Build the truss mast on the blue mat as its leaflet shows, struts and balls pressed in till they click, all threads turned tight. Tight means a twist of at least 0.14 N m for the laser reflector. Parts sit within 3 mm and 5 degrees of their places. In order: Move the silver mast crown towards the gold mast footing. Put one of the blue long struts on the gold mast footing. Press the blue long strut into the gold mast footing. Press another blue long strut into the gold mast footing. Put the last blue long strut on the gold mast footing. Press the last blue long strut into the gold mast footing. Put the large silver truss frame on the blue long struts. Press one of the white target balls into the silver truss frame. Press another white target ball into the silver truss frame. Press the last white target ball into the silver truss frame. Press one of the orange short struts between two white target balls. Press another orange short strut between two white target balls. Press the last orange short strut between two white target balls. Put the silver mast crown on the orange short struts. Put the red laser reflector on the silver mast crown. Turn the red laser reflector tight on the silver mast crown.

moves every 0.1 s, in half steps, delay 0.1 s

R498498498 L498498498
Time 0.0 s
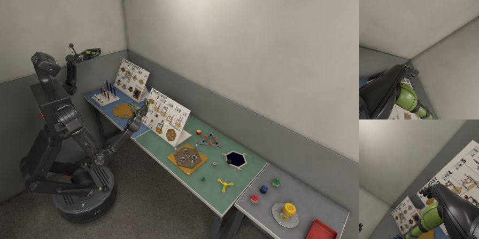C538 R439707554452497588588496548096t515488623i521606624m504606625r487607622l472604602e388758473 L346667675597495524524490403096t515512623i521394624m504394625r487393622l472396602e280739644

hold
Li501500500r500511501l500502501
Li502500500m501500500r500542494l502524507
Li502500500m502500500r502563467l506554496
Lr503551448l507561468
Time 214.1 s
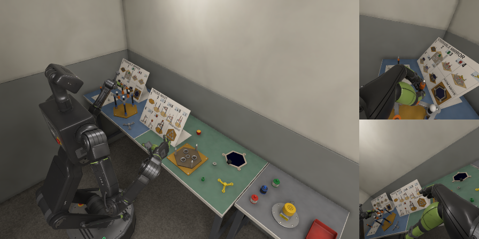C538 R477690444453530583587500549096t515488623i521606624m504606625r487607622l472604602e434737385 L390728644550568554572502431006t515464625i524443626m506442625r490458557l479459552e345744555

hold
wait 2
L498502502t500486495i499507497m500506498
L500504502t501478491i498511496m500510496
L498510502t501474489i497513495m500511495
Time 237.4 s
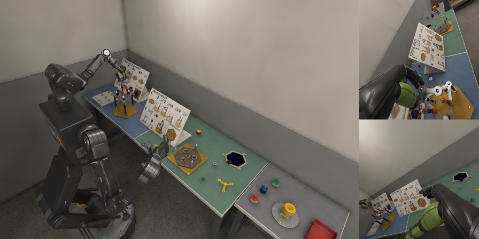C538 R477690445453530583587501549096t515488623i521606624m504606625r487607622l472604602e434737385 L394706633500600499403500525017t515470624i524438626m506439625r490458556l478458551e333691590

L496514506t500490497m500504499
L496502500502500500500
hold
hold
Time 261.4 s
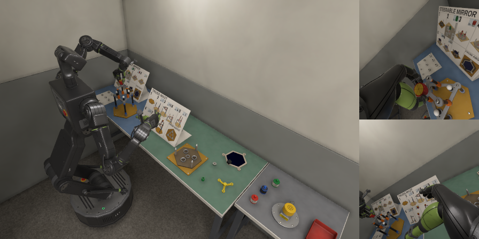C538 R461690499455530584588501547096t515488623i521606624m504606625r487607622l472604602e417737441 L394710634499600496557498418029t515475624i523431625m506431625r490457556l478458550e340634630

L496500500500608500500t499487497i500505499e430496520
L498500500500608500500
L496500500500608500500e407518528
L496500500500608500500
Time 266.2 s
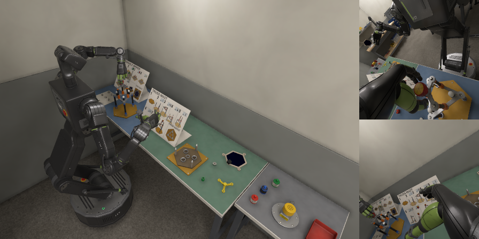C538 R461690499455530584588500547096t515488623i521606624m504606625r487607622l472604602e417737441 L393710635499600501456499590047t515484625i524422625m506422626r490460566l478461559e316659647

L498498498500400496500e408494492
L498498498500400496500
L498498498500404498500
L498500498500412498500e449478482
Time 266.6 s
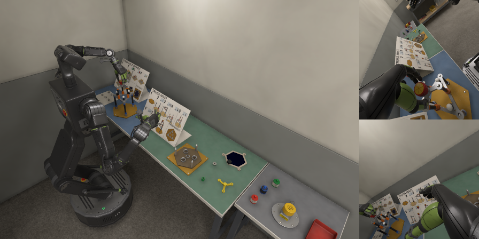C538 R461690499455530584588500547096t515488623i521606624m504606625r487607622l472604602e416737441 L393711635499600500408499538047t515484625i524422625m506422626r490460566l478461559e299658645

L498498498502418498500
L498498498502422498500e482460480
L500498500500424498500e497466486
L500498500500426498500e506492499
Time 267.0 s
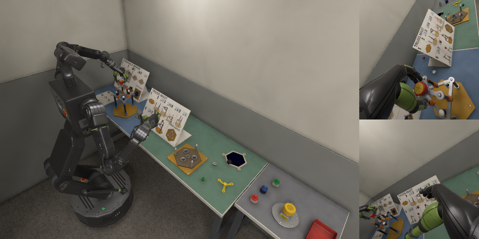C538 R461690499455530584588500547096t515488623i521606624m504606625r487607622l472604602e417737441 L393710634500600501402500483047t515484625i524422625m506422626r490460566l478461559e295650641

L500498500500422498500e521512510
L500498502500414498500e541512515
L502498502500406498500
L502498500500402498500
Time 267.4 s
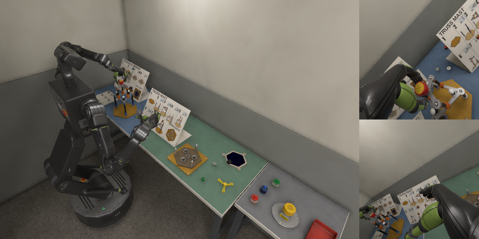C538 R461690499455530584588500547096t515488623i521606624m504606625r487607622l472604602e417737441 L393710634500600500432500427047t515484625i524422625m506422626r490460566l478461559e303651643

L502498500500398498500
L500498500500398498500e604456481
L498500500500398500500
L498500500500398502500e599464468
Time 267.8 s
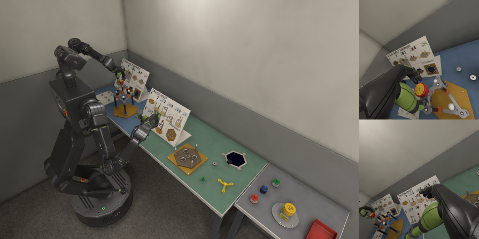C538 R461690499455530584588501547096t515488623i521606624m504606625r487607622l472604602e417737441 L394710634502600500490500400047t515484625i524422625m506422626r490460566l478461559e323643640

L498500500498398502500
L498498500498398500500e579488472
L498500500498406500500e567488471
L498500500500420500500e553484470
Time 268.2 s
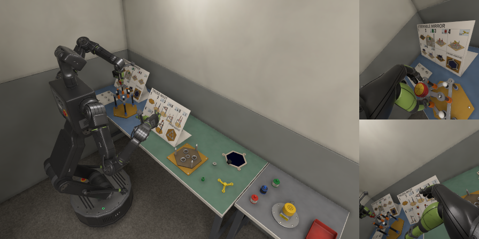C538 R461690499455530584588500547096t515488623i521606624m504606625r487607622l472604602e417737441 L394711634501600500565499424047t515484625i524422625m506422626r490460566l478461559e340639634

L498498500500442500500
L496496500500472500500
hold
hold
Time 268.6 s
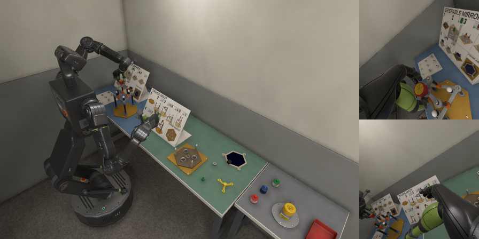C538 R461690499455530584588500547096t515488623i521606624m504606625r487607622l472604602e417737441 L394710634501600500579500438047t515484625i524422625m506422626r490460566l478461559e344638631

hold
Lt500495500i500505500m500506500
hold
Lt500495500m500506500
Lt500496500i500504501m500506500
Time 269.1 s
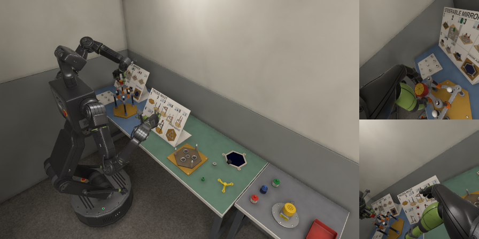C538 R461690499455530584588501547096t515488623i521606624m504606625r487607622l472604602e417737441 L394710634501600500579500438039t515480625i524427625m506427626r490460566l478461559e344638631

Lt500496500i500504501m500506500
Lt500496500i500505500m500506500
Lt500498500i500507500m500500499
Lt500500499i500505499
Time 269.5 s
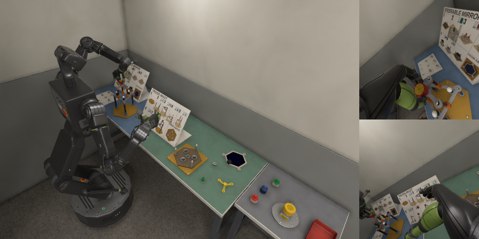C538 R461690499455530584588500547096t515488623i521606624m504606625r487607622l472604602e417737441 L394710634501600500578500438032t515478625i524431626m506431626r490460566l478461559e344638631

Lt500494499m500505499r500500499
Lt500488497i499505498m500507498r500500497l501500497
L498498500498506500500t500489498i499504499m500506499
L498498500498518500500t501489498i499505499m500506498r500500497
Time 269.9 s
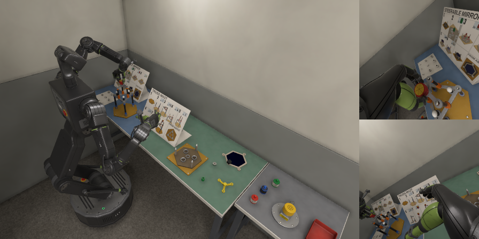C538 R461690499455530584588501547096t515488623i521606624m504606625r487607622l472604602e417737441 L394710634501600500576499435030t515477624i524432626m506432626r490460563l479461557e344638631

L498498500498540500500r500500497l501499498
L498498502500572500500i499506498l501499498e461490509
L496500502500592500500t500489498r500500497l500500498
L496500500500600500500t500488498m500507498l500500498
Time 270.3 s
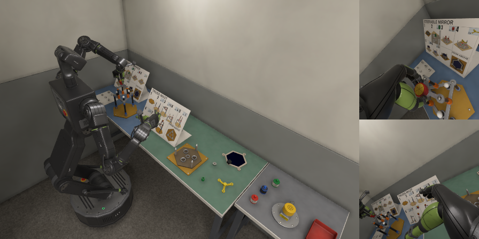C538 R461690499455530584588500547096t515488623i521606624m504606625r487607622l472604602e417737441 L394710634500600499531499405029t516476624i524432625m506432625r490460560l479460554e336637634

L496498500500600498500t500486497i499507499r500499497l500500498e418506523
L496498502502600498500t500485496i499508498m500508497l500499498
L496500502502600500500r500499498l500499498
L498500500500600502500r500499498e400542524
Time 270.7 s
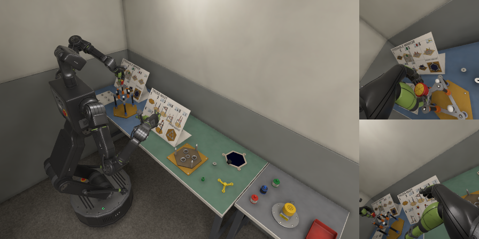C538 R461690499455530584588500547096t515488623i521606624m504606625r487607622l472604602e416737441 L394710634500600500458500409029t516476624i524432625m506432625r490459557l478459552e317641639

L496498500500600500500l500499499
L496498500500598500500e409550512
L496500502500594500500r499499499
L498500502500586500500
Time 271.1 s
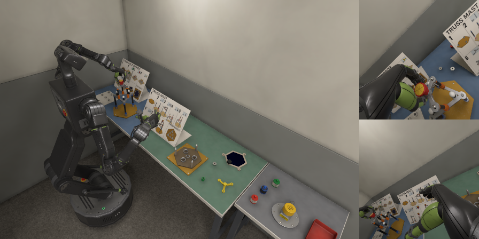C538 R461690499455530584588500547096t515488623i521606624m504606625r487607622l472604602e416737441 L394710634500600500412500452029t516476624i524432625m506432625r490458556l478458551e299651642

L498498500498580500500
L498498500498580502500e485540509
L500498500500580502500e501554516
L500498502500584500500e518562520
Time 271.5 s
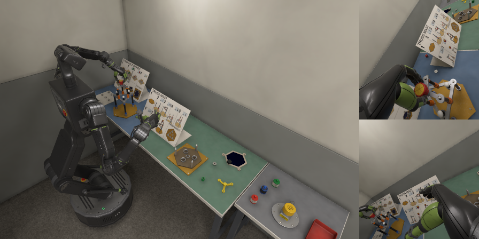C538 R461690499455530584588500547096t515488623i521606624m504606625r487607622l472604602e416737441 L394710634500600501400500509029t516476624i524432625m506432625r489458556l478458551e295660644

L498498502498592500500e535552519
L498498500498600500500
L498496500500602500500
L498496500502602500500
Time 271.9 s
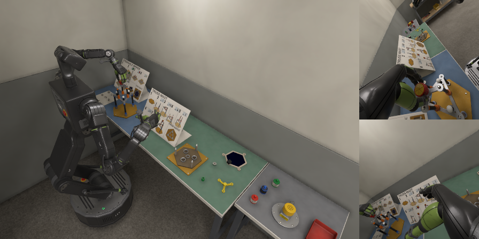C538 R461690499455530584588500547096t515488623i521606624m504606625r487607622l472604602e417737441 L393710635501600500436500577029t516476624i524432625m506432625r489458556l478458551e305668648

L500498502502602502500t499485497i499507499r500499500
L500498502500602502500e598496500
L500498502500602502500e597484492
L498498502502602502500
